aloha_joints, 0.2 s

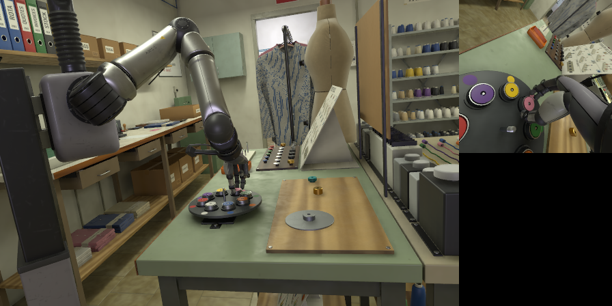R joints 124 -9 -39 132 111 -68 -158, 364 -239 35, 0 0 -100, 80 59 0, 34, tips 13 16 105, 20 63 106, 5 63 106, -8 34 55. Torso joints 805. Base. Camera -76 -975 304, 49 85 -20, 85 -52 -11
[2.169, -0.154, -0.675, 2.307, 1.946, -1.193, -2.750, 0.42, 0.013, 0.016, 0.105, 0.020, 0.063, 0.106, 0.005, 0.063, 0.106, -0.008, 0.034, 0.055, 0.805, 0.000, 0.000, 0.000]

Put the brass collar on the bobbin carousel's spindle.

[2.202, -0.157, -0.706, 2.267, 1.881, -1.186, -2.677, 0.42, 0.012, 0.015, 0.105, 0.020, 0.062, 0.106, 0.005, 0.062, 0.106, -0.008, 0.034, 0.055, 0.805, 0.000, 0.000, 0.000]
